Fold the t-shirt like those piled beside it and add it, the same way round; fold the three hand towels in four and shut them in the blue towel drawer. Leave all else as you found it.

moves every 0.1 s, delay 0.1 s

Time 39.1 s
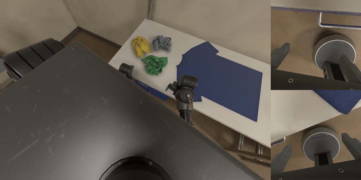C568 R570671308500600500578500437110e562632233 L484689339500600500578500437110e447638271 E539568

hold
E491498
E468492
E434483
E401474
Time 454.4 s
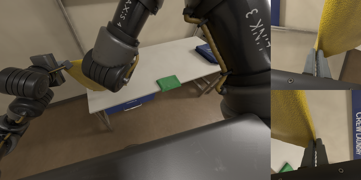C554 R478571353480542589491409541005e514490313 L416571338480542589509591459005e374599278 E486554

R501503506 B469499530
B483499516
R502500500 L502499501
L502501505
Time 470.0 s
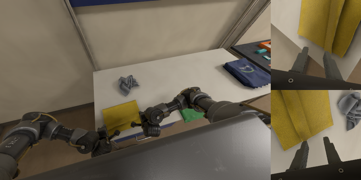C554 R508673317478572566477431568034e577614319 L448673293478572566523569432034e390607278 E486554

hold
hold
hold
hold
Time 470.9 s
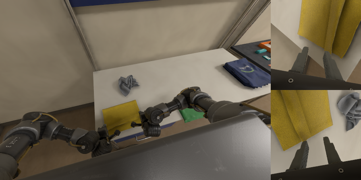C554 R509673317477572566477430568034e577613319 L448673293478572566523569432034e391608278 E486554

hold
L503501502500501498500
L507503506499502496500
L512506511498505494500e499495504
L515509514496507493500e498494504
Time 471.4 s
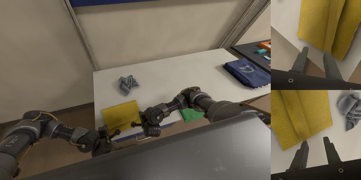C554 R509673317477572566477430568034e577613319 L450674294481573566524568431034e391607279 E486554

L518511516494508491500e498491507
L519512516492509490500e498487510
L519513515489510490500e498485512
Re501503497 L515514512486510491500e498484512
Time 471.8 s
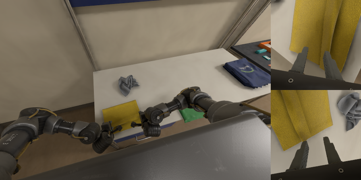C554 R509673317477572566477430568034e577613319 L457678300497579561523560423034e391604282 E486554

L511513509482508492500e498484513
L504511505479507493500e497482512
L497508500477504495500e497481512
L490503497476502497500
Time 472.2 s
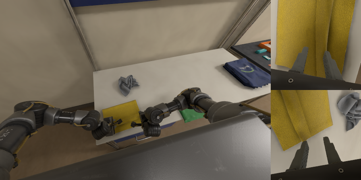C554 R508673317477572566477430568034e577614318 L460683303512591540519537409034e390597286 E486554

L485498493475499500500
L482493491475497502500
L481490489475495503500e501483510
L481487489478494503500e500486507
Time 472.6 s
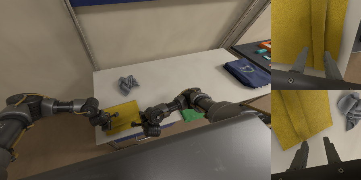C554 R509673317477572566477430568034e578614318 L455682301512599509521506403034e390589291 E486554

L483485489481494504500e500488506
L485485491484494504500
L489487493488495503500
R500500500 L494491496492497502500
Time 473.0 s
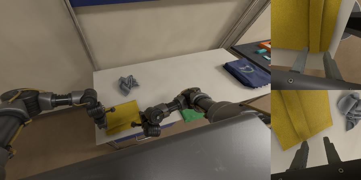C554 R509673317477572566477430568034e577614318 L448676297507599485530483406034e389584293 E486554

hold
L499499499
hold
hold
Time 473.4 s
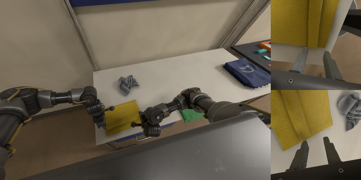C554 R508673317477572566477430568034e577614318 L447675296507598480532479407034e390583294 E486554

hold
R500500501498500499500 L501501500
R499501503496500499497 L501501501500500500496e501497502
R498502506493500498500 L500503501499500500500e501497502
R495502508490500497500 L499503502499500499496
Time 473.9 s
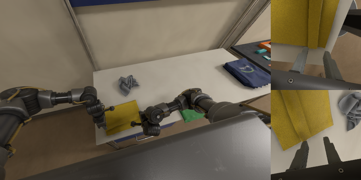C554 R508673318478574564476432570034e579614317 L447675296507598480532479407032e390583295 E486554

R494501507489500497496 L499504502499500499495
R495501507490500497500 L499504501
R493498506491499498500e508541431 L500503501499500500500
R497500508491499497496e493544417 L500504501499500500495
